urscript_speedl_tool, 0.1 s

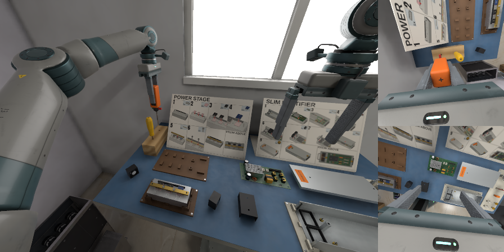R 320 209 284, 0 100 0, 99 0 -15, 128. L -174 222 618, 0 100 0, -22 0 -98, 42. Base. Camera 482, 0 53 85, 100 0 0

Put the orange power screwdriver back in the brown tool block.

speedl(in_tool([0.000, 0.000, 0.000, 0.00, 0.00, 0.00]), a=5) # right
rq_move(0) # right
speedl(in_tool([0.000, 0.000, 0.000, 0.00, 0.00, 0.00]), a=5) # left
rq_move(192) # left
set_base([0.000, 0.000, 0.00])
